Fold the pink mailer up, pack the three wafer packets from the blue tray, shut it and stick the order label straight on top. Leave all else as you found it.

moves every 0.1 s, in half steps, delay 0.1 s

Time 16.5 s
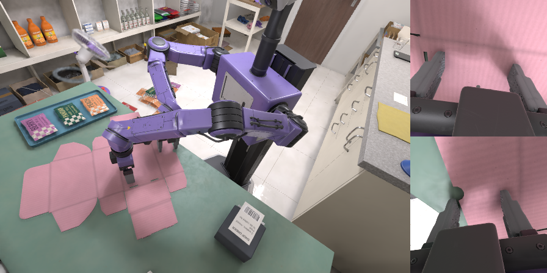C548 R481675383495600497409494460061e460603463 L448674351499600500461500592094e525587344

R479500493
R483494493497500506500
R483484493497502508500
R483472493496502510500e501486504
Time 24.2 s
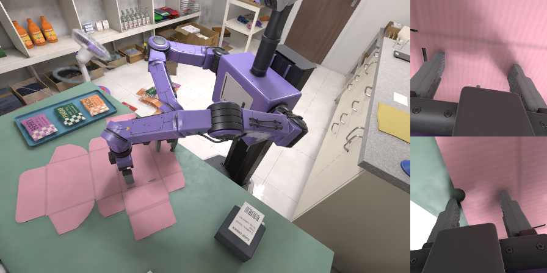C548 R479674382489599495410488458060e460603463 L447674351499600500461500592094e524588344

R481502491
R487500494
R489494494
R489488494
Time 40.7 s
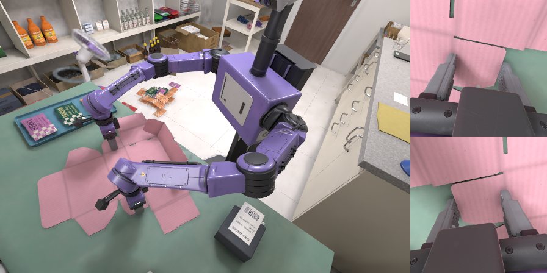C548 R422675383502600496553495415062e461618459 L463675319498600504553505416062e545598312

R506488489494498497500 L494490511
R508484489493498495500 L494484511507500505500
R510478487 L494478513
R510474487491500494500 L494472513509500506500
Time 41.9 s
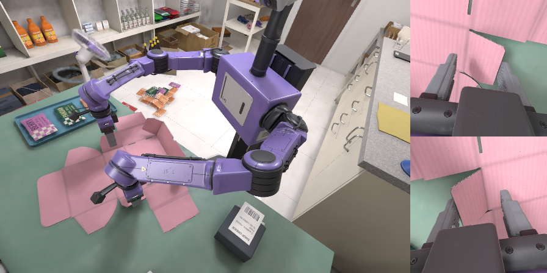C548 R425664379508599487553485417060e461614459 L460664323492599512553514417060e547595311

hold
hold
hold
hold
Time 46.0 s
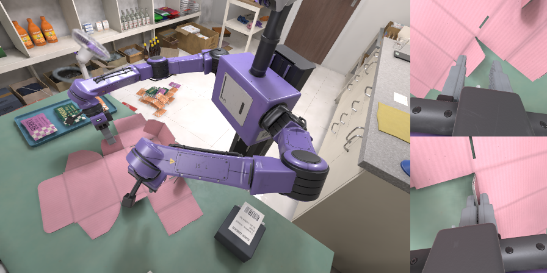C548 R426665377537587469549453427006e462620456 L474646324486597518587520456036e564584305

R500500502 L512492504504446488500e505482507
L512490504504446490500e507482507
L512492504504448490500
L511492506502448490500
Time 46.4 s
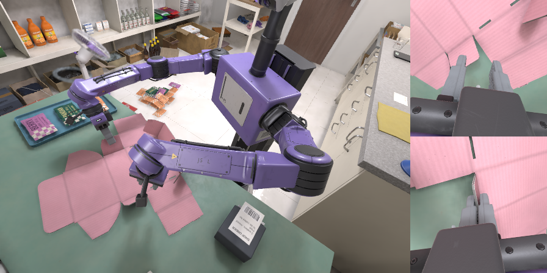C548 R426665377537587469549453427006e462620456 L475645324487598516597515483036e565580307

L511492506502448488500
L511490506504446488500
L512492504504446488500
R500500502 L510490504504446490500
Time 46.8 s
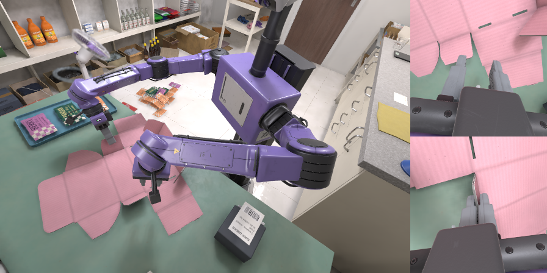C548 R426665377537587469549453427006e462620456 L477643325489598514599510511036e566577309

L510492504502448488500
L508494503502448488500
L504494503504448486500e489482517
L500496500504448485500
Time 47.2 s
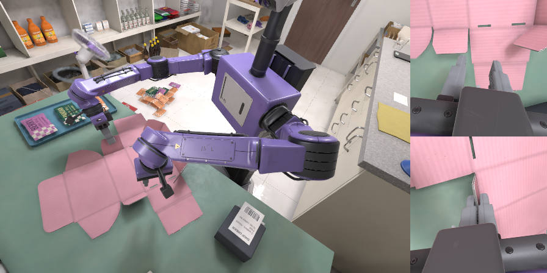C548 R426665377537587469549453427006e462620457 L479642326491599513592504538036e566573311

L496498497504448485500
L492500497505450483500
R498498502 L488500496505450481500
L485502496505450479500
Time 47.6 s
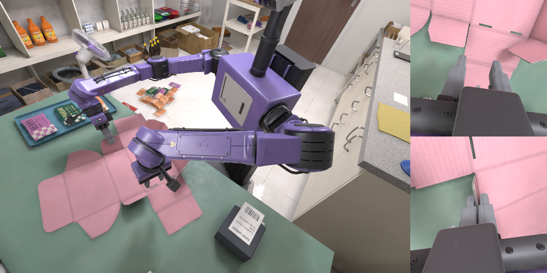C548 R426665377537587469549453427006e462620457 L478642325496599513576495564036e562570315

L481504493505452479500
L477506492506452477500
L475506492506452477500
L471506491506452475500
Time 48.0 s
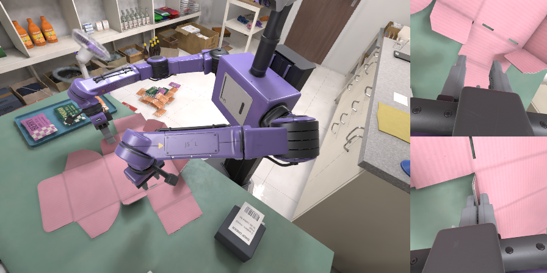C548 R426665377537587469549453427006e462620457 L476642325503599516559486579036e556570318

R500500502 L471506491508452475500
L469506491508454475500
L469508491508454475500
L471508493508456477500
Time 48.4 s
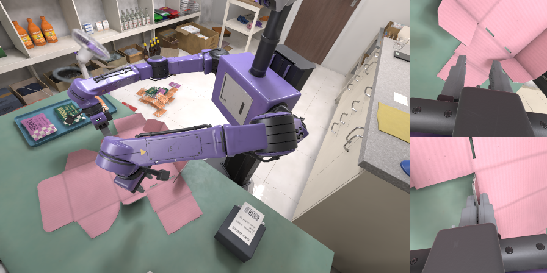C548 R426665377537587469549453427006e462620457 L471643323511597521535476591036e547573323

L478506497505466483500
hold
L494500499
hold
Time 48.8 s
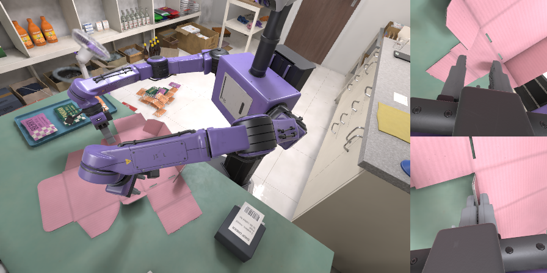C548 R426665377537587469549453427006e462620457 L467644322516595527513470595036e539579326

hold
hold
L492502497503486492500
L485504496504474486500
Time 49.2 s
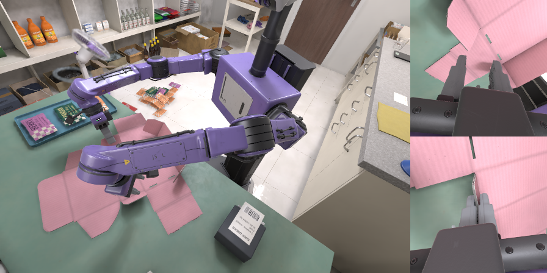C548 R426665377537587469549453427006e462620457 L467644322517595528512470595036e539580326

L483504495504474486500
hold
R500500502
hold
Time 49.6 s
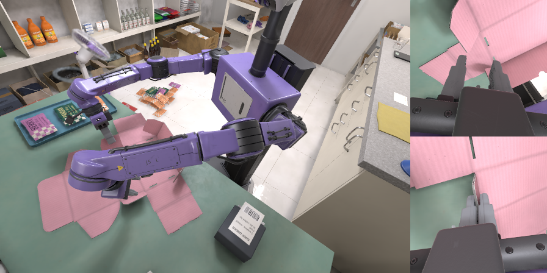C548 R426665377537587469549453427006e462620457 L465645321519593532499468595036e535585328

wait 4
R500498502
hold
hold
hold
R500498502500500502500
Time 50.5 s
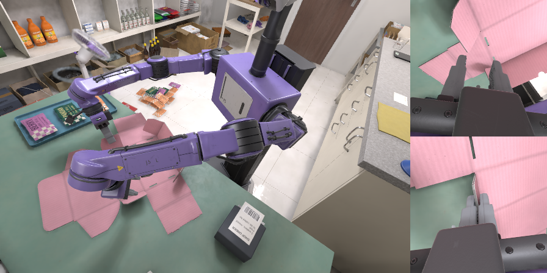C548 R426665378537587469549453427006e461620457 L465645321519593532499468595036e535585328

R502498502497500508500
R505496505489500517500
R509494507481500527500
R515490510476500535500e491526610
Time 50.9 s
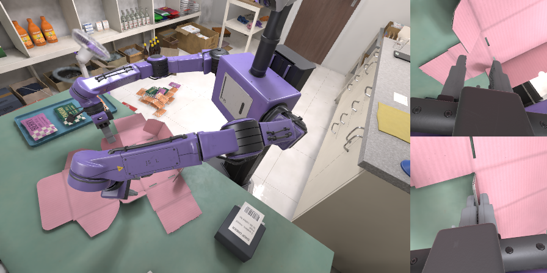C548 R426664378532588466552454428006e460621463 L465645321519593532499468595036e535585328

R516488513473500540500
R520488513471500544500
R520490513470500546500
R520492513468498546500
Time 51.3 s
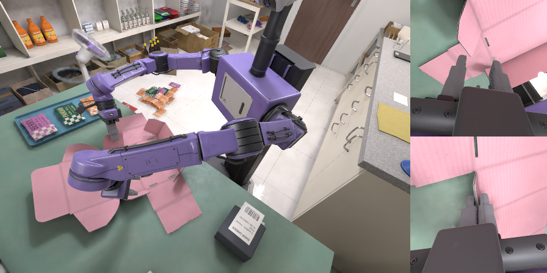C548 R428663380515588455560456434006e459624476 L465645321519593532499468595036e535585328

R520494513468498546500e519528594
R520496513468498546500e524530589
R522498512470498548500e527528583
R522500512470498548500e530524580
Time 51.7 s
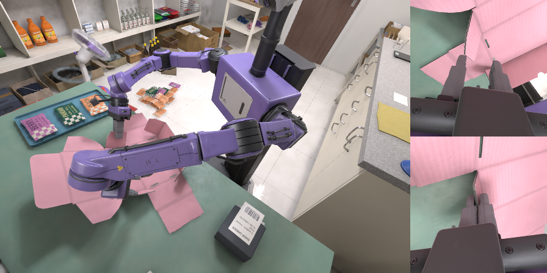C548 R431662382492579439571462441006e463628494 L465645321519593532499468595036e535585328

R522500514470498548500e533524574
R522502514470498548500
R520504513471498544500
R517506509479498533500
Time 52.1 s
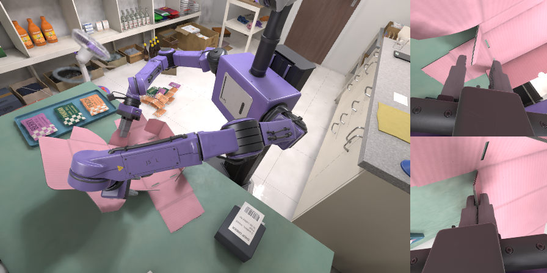C548 R434662384476566429579470446006e466631503 L465645321519593532499468595036e535585328

hold
hold
R500504500
hold
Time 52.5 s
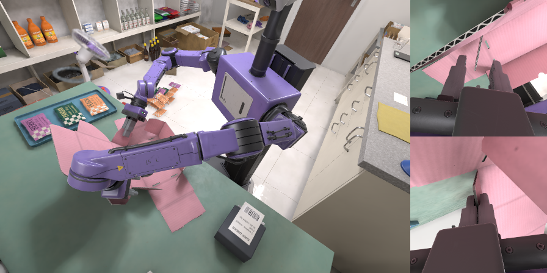C548 R436662385470557424582475449006e470633509 L465645321519593532499468595036e535585328

hold
L526532514505500495500
L552566529509500493500e534486465
L571600540509500491500
L574610544
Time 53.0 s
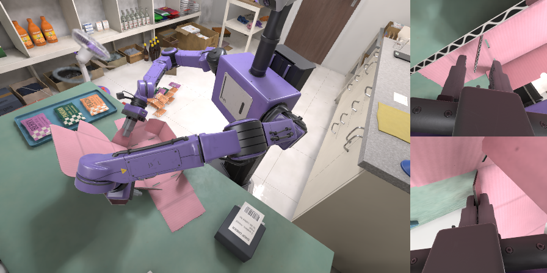C548 R436662385470557424582474449006e470633509 L470652324522591535498465594036e538583324

L566604543
L555588537
L536558526
hold
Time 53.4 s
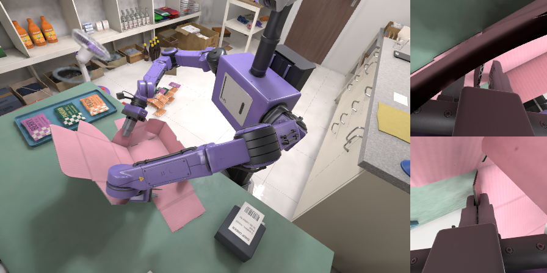C548 R436662385470557424582474449006e470633509 L479665330523591536497464593036e542582321

hold
hold
hold
L499498506493488495464
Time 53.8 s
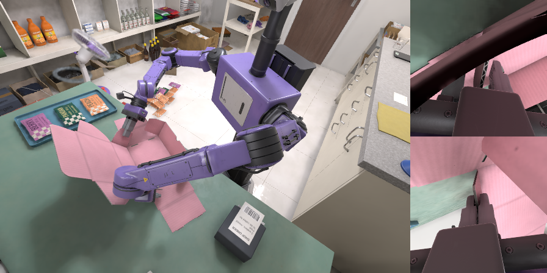C548 R436662385470557424582474449006e470633509 L480668331522591536497464593036e543582320

L498496512485474492500
L495494517480464487500
L495494521476460484500
L493494521476458484500
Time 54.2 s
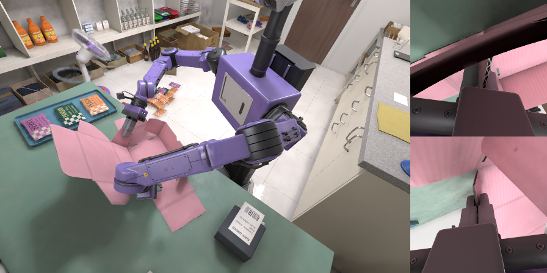C548 R436662385470557424582475449006e470633509 L480668333523592532484471594007e542580322

L493496521476458484500
L493496521476458484500
L491496521476458484500
L489498520476458484500
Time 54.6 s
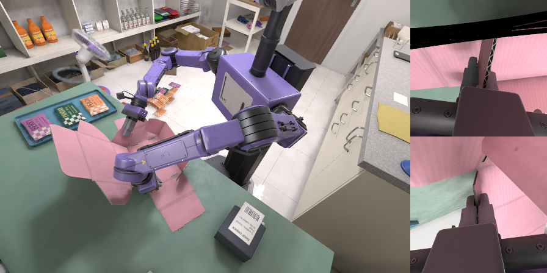C548 R436662385470557424582475449006e470633509 L479667336525593526461485591007e539576329

L489498520476458484500
L487500520476458484500
L487500518476460486500
L490500515483470489500
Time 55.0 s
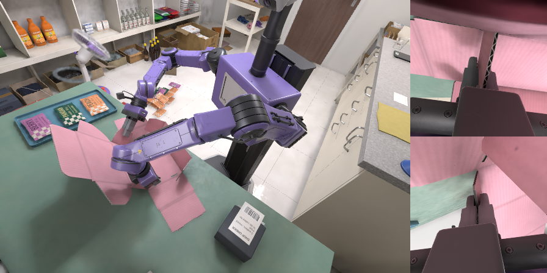C548 R436662385470558424582475449006e470633509 L477667339529594519439503579007e534575338

hold
hold
hold
hold
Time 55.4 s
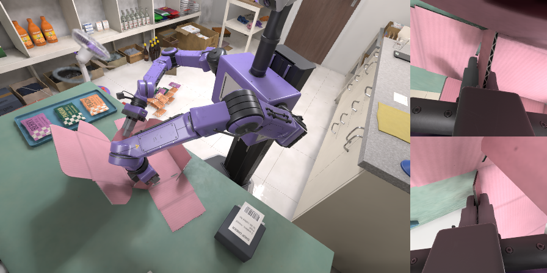C548 R436662385470558424582475449006e470633509 L477667340530594517434508574007e533575340

hold
R502496511502500500540
R508486524502500500540 L498500500499500504500
R518464550500502498539 L502506502492500513500e516476501
R523450569501506496500 L506510503482500525500
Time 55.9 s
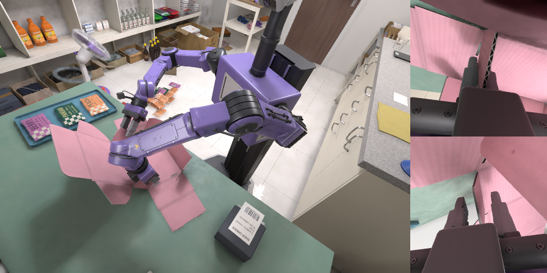C548 R436661386470558424582475449046e470632510 L476667340530594517434508575007e533575340

R520452568500516488500 L509516506474500536500
R512466555501526478500 L511518506471500540500
R502480537503534470500 L509520506471500542500
R496488528503538466500e498494500 L507520505471500542500
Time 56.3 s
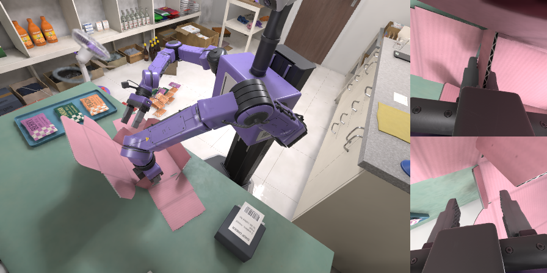C548 R440654396468560427576470442060e474626519 L478669341513599505432505573007e539565344

R494492523503540466500 L506522503471500542500
R494492523501540466500 L506522503471500540500
R494492523501540466500 L506522503474500536500
R494494523501540466500 L506522503479500529500
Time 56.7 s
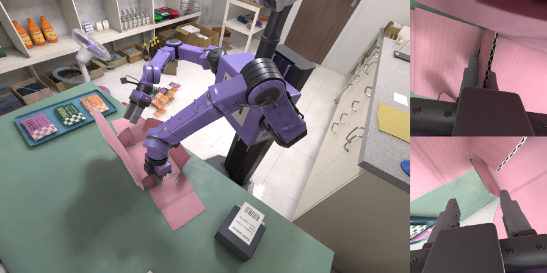C548 R439653400465567435556459428060e473625518 L478672342491599490432502573007e543558355

R494494523504540464500 L504522501487500520500
R495494521504540464500 L502524500492500513500
R495494521504540464500 L502522500
R495494519503540466500
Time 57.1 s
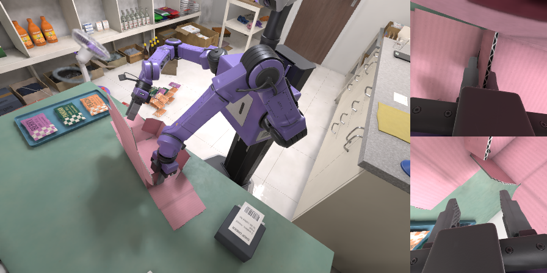C548 R438652404465573442534452419060e472623517 L479673342480596482432500573007e543557362

R495494521503540466500
R495494521503540466500e491492491
R497494522503540466500e492494489
R495492519503540466500
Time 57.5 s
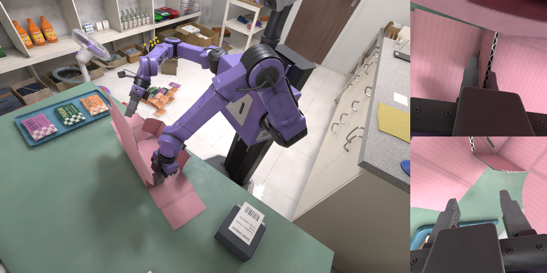C548 R438651407467580450508449414060e471621515 L479674342480596481432500573007e543557362

R497494520503542466500
R497494520501542466500
R497496520501542466500
R495496519501542468500
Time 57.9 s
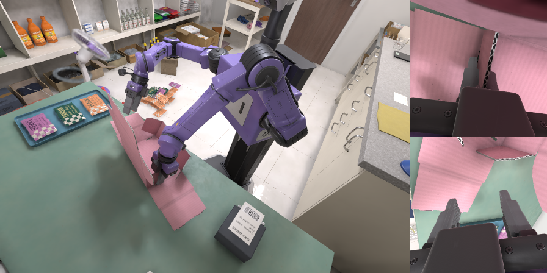C548 R437650410472586458480452415060e469620514 L479674342480596481432500573007e543556362

R495498517503542470500
R496498515503542470500
R494500513502544472500e493496491
R494502513502544472500
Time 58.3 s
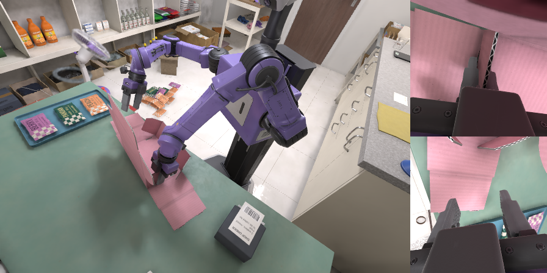C548 R437649414479591464451459423060e468617512 L479674342480596481432500573007e543556362

R494502513502546474500
R494504513502546476500
R494504511501546478500
R492508511501546478500
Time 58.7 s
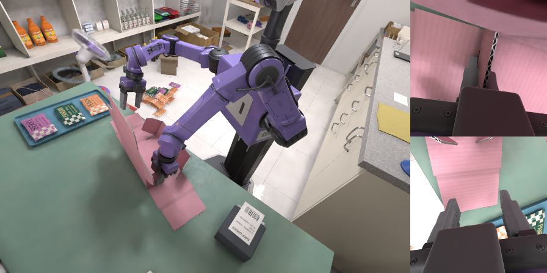C548 R436649416484594470429467437060e468616511 L479674342480596481432500573007e543557362

R493508509501548480500
R491510509503548480500
R491510507503550482500e494494489
R491512507503550482500e495498491
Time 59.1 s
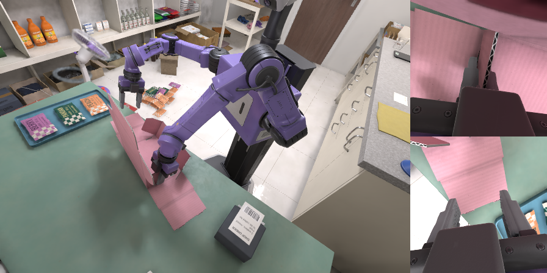C548 R435650418486595473414475455060e467615510 L479674342480596481432500573007e543557362

R491514507504550485500e494498489
R491516507504550486500e494500487
R491516505504550486500e494494489
R491516505504550486500e494498487
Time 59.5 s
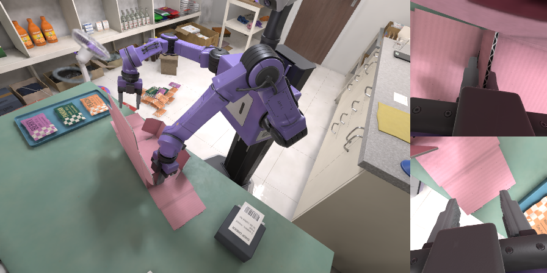C548 R434652419488597479403484482060e466615508 L479674342480596481432500573007e543557362

R491516505504552486500e494492489
R491518505504552486500e494494487
R491518505504552486500e494490489
R491516505504550486500e494494487
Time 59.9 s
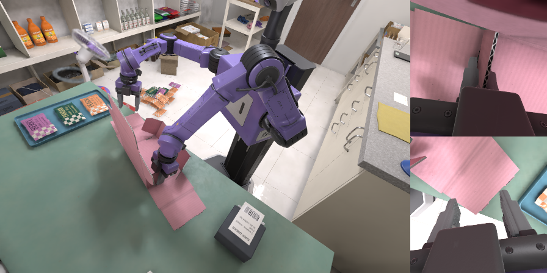C548 R433655420490598484401491508060e465614507 L479674342480596481432500573007e543557362

R491516505504550486500
R491516505504550486500
R491516503504552486500
R491516503504552486500
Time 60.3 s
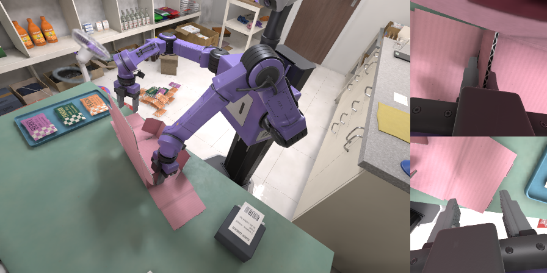C548 R432657421493599488406498534060e464613505 L479674342480596481432500573007e543557362

R491516505506552487500
R491516505506550487500e495500491
R491516505504550486500
R493518503504550486500
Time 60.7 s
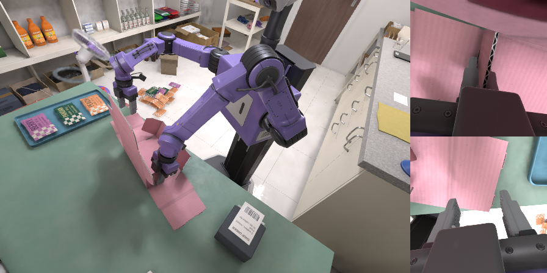C548 R431659422497600492417502556060e464612504 L479674342480596481432500573007e543557362

R491518503504552486500
R493516503504550486500
R494512501504536490500
hold
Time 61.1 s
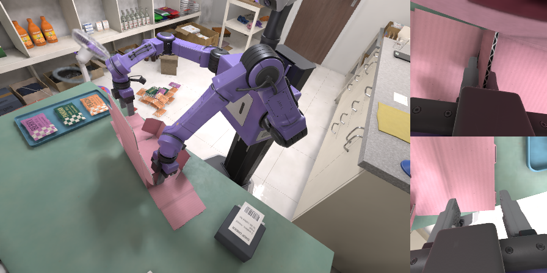C548 R430662423503600494437507578060e463611502 L479674342480596481432500573007e543557362

hold
hold
hold
hold
hold
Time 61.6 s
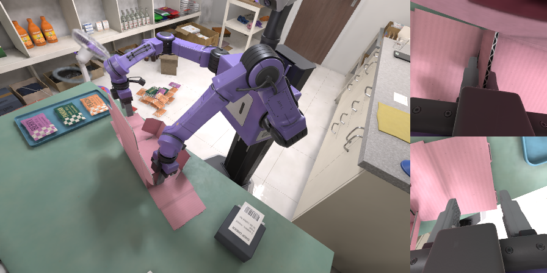C548 R429662423504600494442507581060e463611501 L479674342480596481432500573007e543557362

hold
R499502496
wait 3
R487538492500496500500
R478572488500494500500e495534483 L502518500
R476586486500492500500e493542479
R483574489
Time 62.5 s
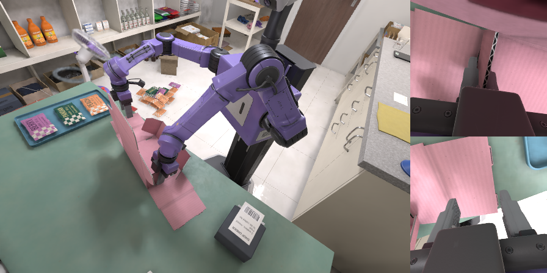C548 R429666422504600494441507580060e463612500 L479674342479596481432500573007e543557362

R496546487
R504524486
R509510483
R511508480
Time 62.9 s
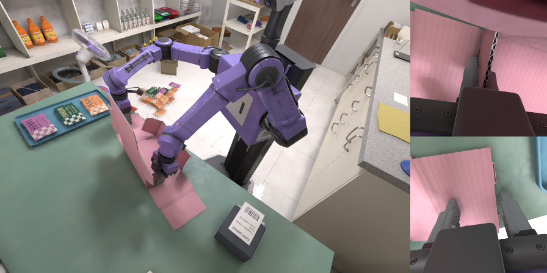C548 R427674421504600495439507579060e462617498 L479674342480596481432500573007e543556362

R511508480
hold
hold
hold
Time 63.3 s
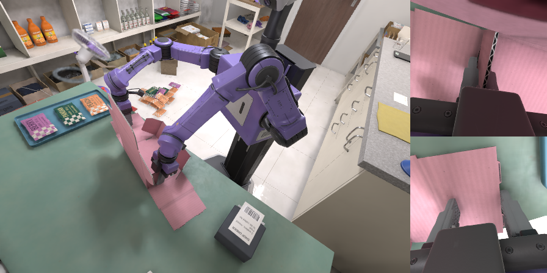C548 R428675419503600496439505579061e462616497 L479674342480596481432500573007e543556362

R506504491
R506502489
R506500489
R506496489
R506492489
R506488489
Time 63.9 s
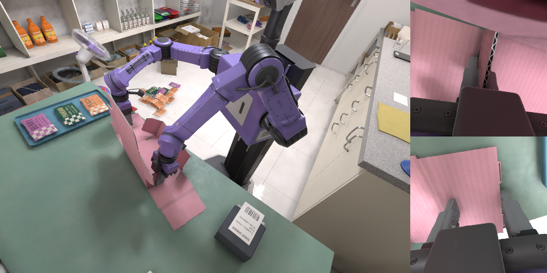C548 R428675419503600496439505579061e462616497 L479674342480596481432500573007e543556362

R506484489495498495500
R508482487
R508478487493498495500
R510474485493500495500
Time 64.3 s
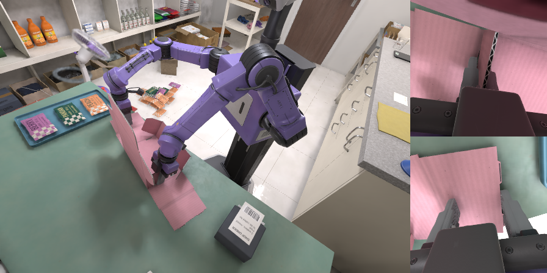C548 R428672419504600495439507579062e462615497 L479674342480596481432500573007e543556362

R511470483493500495500
R513466482493500495500
R514464478493498493500
R516464476493498493500e499494494
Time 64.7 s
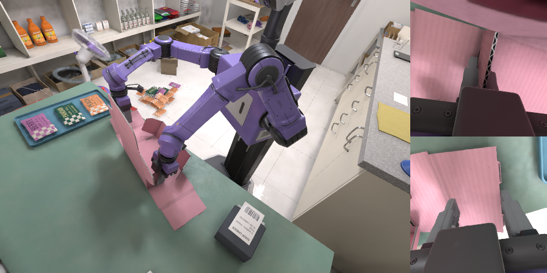C548 R428668419505600493440509579062e462614498 L479674342480596481432500573007e543556362

R519466473491498493500e499496496
R521466471491500493500e499498496
R523468467491500493500
R524470465491498493500
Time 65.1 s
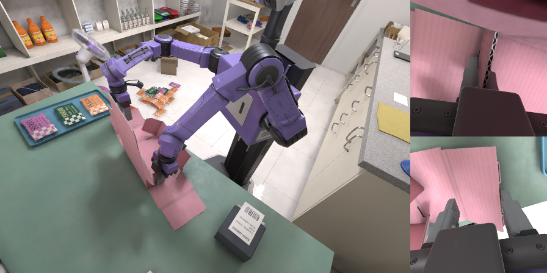C548 R430663417507599490440512579062e462612497 L479674342480596481432500573007e543556362

R521480471
hold
hold
hold
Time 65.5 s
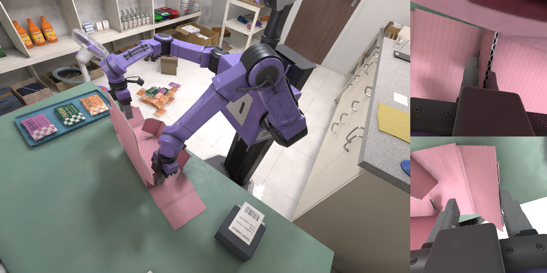C548 R432658414509599488440515578061e461611496 L479674342480596481432500573007e543556362

R506508489
hold
R503512492
R488526514493500495500
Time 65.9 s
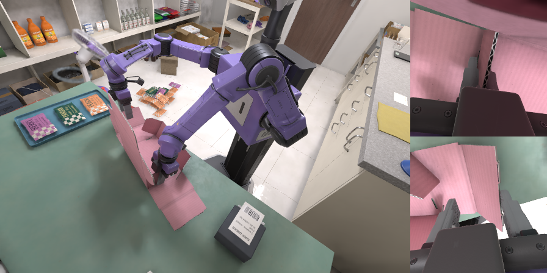C548 R432657413509599488440515578061e461610496 L479674342480596481432500573007e543556362

R472544536489500492500
R467568543487500490500
R472580538487500490500e513540534
R482572523491500493500e507538517
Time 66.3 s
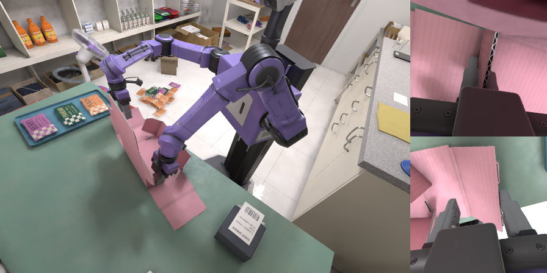C548 R429664418512598484440520577060e463614500 L479674342480596481432500573007e543556362

R491556509
R503528492
R513504482498500498500
R523466467496500497500
